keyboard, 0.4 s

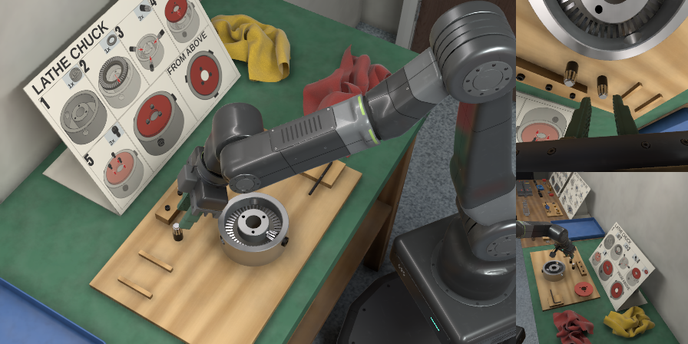R -133 1064 705, -44 90 -6, 14 0 -99, 28. Camera 1147, -1 80 60, 100 1 0

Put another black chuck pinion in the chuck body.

> a6 f13 s2
